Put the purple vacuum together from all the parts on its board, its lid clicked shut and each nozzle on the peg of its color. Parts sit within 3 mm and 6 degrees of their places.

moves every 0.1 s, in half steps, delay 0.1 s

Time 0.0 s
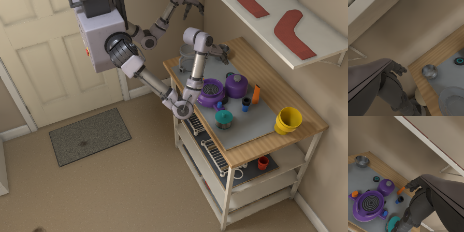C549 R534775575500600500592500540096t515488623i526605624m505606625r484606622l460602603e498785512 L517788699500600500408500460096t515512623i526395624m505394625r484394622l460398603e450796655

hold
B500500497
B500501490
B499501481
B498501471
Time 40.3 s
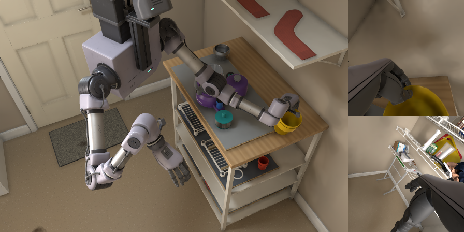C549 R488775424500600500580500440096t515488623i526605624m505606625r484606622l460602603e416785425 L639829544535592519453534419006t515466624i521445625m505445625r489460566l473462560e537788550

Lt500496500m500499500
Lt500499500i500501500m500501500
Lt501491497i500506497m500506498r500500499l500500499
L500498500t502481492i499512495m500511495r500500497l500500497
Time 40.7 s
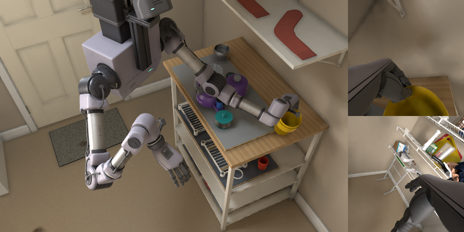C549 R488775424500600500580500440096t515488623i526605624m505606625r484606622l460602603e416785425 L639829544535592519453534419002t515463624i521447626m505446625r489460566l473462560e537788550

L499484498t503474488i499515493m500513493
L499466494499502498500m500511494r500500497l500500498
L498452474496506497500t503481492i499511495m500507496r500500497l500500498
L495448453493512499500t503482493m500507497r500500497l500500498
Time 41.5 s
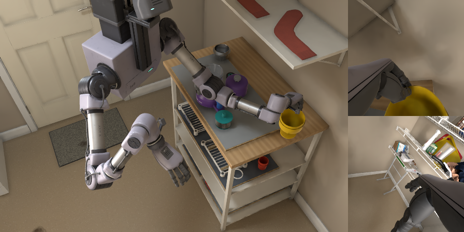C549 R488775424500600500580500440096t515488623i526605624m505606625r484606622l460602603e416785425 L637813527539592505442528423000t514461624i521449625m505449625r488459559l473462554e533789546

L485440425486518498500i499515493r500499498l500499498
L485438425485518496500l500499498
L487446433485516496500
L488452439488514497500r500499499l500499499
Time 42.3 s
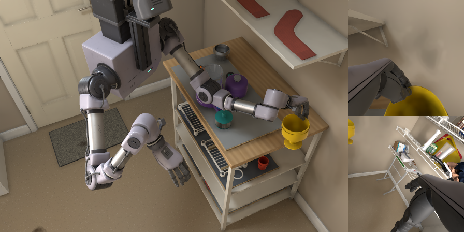C549 R488775424500600500580500440096t515488623i526605624m505606625r484606622l460602603e416785425 L632794501541589481429518432000t514461624i521450625m505449625r488457556l472460551e529783534

L500500500500502500500
L500500500
hold
hold
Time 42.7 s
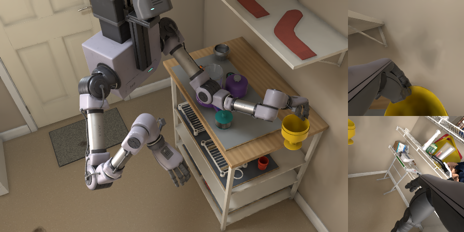C549 R488775425500600500580500440096t515488623i526605624m505606625r484606622l460602603e416785425 L632794500541589481428518433000t514461624i521450625m505449625r488457556l472460551e529783534

B494500500
B485500500
B475500500
B466500500
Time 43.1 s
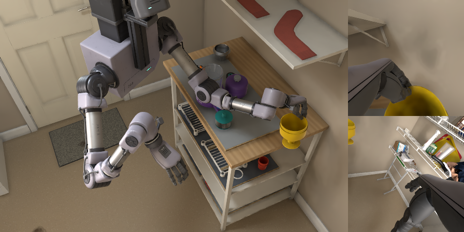C549 R485775427500600500580500440096t515488623i526605624m505606625r484606622l460602603e413785427 L629794503541589481428518433000t514461624i521450625m505449625r488457556l472460551e527783535

B457500501
B449500501
B442500501
Lt506474488 B437500500
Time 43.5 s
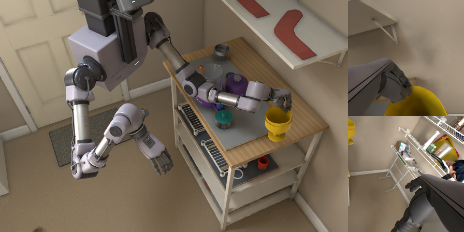C549 R470775439500600500580500440096t515488623i526605624m505606625r484606622l460602603e399785438 L613794515541589481428518433000t514461624i521450625m505449625r488457556l472460551e512783546

B434500500
B433500501
B432500501
B433501501
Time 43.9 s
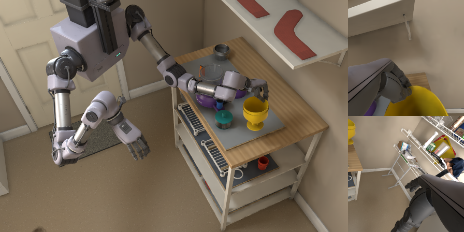C549 R450775454500600500580500440096t515488623i526605624m505606625r484606622l460602603e377785455 L593794530541589481428518433000t515461624i521450625m505449625r488457556l472460551e490783563

B436501500
B442500500
B448500501
B455500501
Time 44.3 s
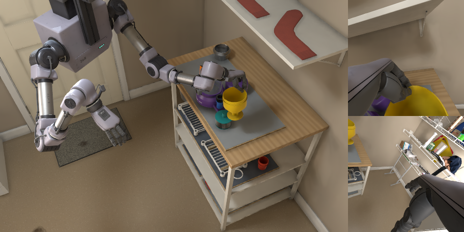C549 R425775473500600500580500440096t515488623i526605624m505606625r484606622l460602603e355785471 L568794549541589481428518433000t515461624i521450625m505449625r488457556l472460551e467783580

B463500500
B473500500
B483500500
B492500500
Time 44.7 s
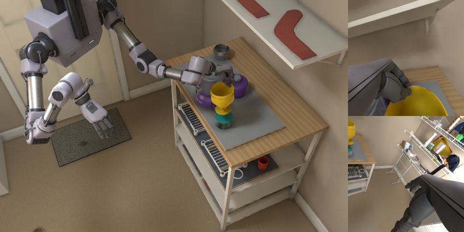C549 R413775481500600500580500440096t515488623i526605624m505606625r484606622l460602603e341785481 L556794558541589481428518433000t515461624i521450625m505449625r488457556l472460551e454783590

hold
hold
hold
hold
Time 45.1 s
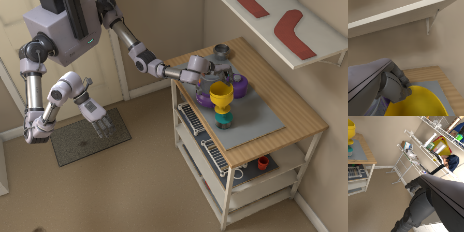C549 R413775482500600500580500440096t515488623i526605624m505606625r484606622l460602603e340785482 L556794559541589481428518433000t515461624i521450625m505449625r488457556l472460551e452783591

L499486512501496502500
L499468525501494502500t507474487m500510494
L500448540502490504500
L500436554503486505500
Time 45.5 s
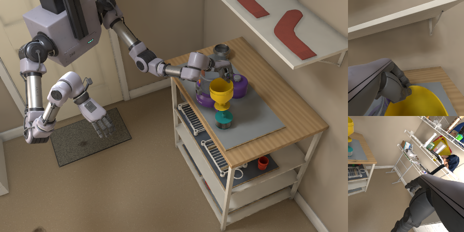C549 R413775482500600500580500440096t515488623i526605624m505606625r484606622l460602603e340785482 L556791561541590482430518431000t515461624i521450625m505449625r488457556l472460551e453783592

L500426564503484505500
L499426572503486505500
L498430577503488505500
L494438583504490505500
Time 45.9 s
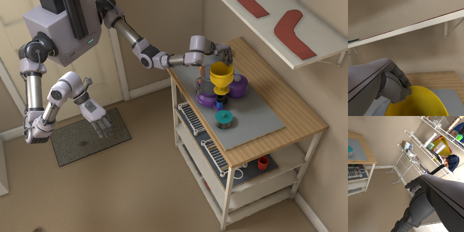C549 R413775482500600500580500440096t515488623i526605624m505606625r484606622l460602603e340785482 L555776575539591488437517424000t515461623i521450625m505450624r488457556l472460551e459779594

L489460590504500505500
L480482595504510507500
L475500595504516507500
L475512581503518505500
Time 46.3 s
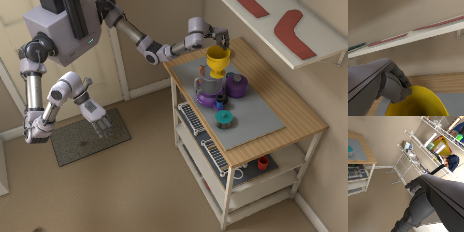C549 R413775482500600500580500440096t515488623i526605624m505606625r484606622l460602603e340785482 L552767597535593490435517426000t515461623i521450625m505450624r488457556l472460551e464781605

L479520557502514504500
L487520533501508502500
L495512513
hold
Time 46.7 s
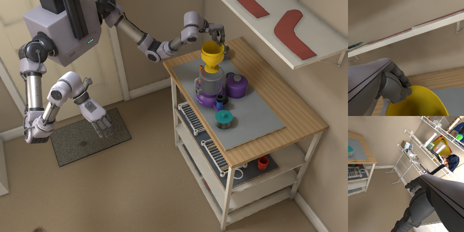C549 R413775482500600500580500440096t515488623i526605624m505606625r484606622l460602603e340785482 L548771608532594488428516432000t515461623i521450625m505450624r488457556l472460551e464789619

hold
hold
hold
hold
L503500501
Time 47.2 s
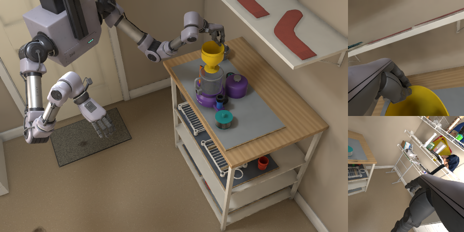C549 R413775482500600500580500440096t515488623i526605624m505606625r484606622l460602603e340785482 L548771608532594488428516432000t515461623i521450625m505450624r488457556l472460551e464789620

hold
hold
hold
L498514501502500499500
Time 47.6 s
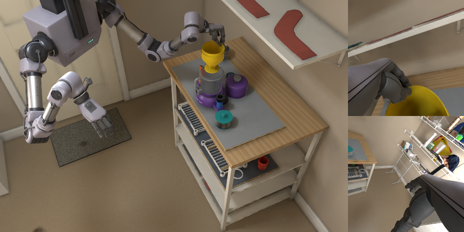C549 R413775482500600500580500440096t515488623i526605624m505606625r484606622l460602603e340785482 L549771608532594488428516432000t515461623i521450625m505450624r488457556l472460551e464789620

L498530501504500498500
L498548501
L498558501
L500562500
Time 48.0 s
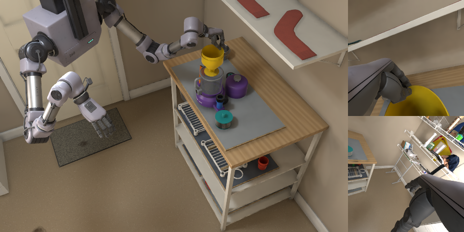C549 R413775482500600500580500440096t515488623i526605624m505606625r484606622l460602603e340785482 L548777608533594490429518432000t515461623i521450625m505450624r488457556l472460551e461793621

L500560500
L500546500
L500532500
L500524500
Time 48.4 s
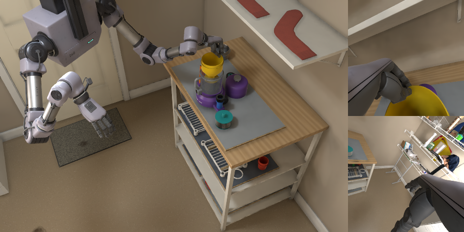C549 R413775482500600500580500440096t515488623i526605624m505606625r484606622l460602603e340785482 L548791609533594490429518432000t515461623i521450625m505450624r488457556l472460551e456799625

L500524500
L500526500
L500530500
L500532500
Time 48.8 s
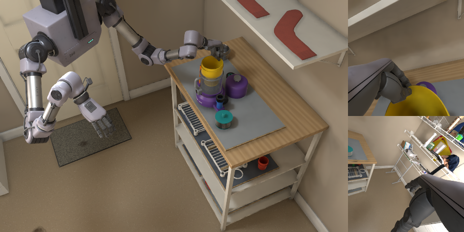C549 R413775482500600500580500440096t515488623i526605624m505606625r484606622l460602603e340785482 L548796609533594490429518432000t515461623i521450625m505450624r488457556l472460551e453801626

L500530500
L499526498
L497524499
L497518499
